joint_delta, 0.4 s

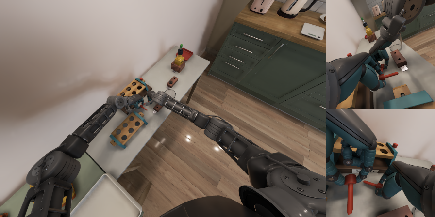R joints 35 16 -47 68 18 -48 47, 648 -83 898, 3 22 -97, 100 -4 2, 6, tips 15 32 124, 15 62 125, 6 44 63, -10 42 56. L joints 62 18 -85 59 91 -38 -20, 611 -11 942, -11 -12 -99, -59 81 -3, 7, tips 15 -31 124, 16 -62 125, 7 -45 63, -10 -42 56. Torso joints 513. Base. Camera 216 -24 1655, 40 -16 -90, -38 -92 0

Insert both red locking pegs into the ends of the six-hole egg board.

R534505401620354357472494t502516495i503485495m500501499r500501500 L567699428856174552713493t502484494i502517494m500500500r500500500 T499 B500500500
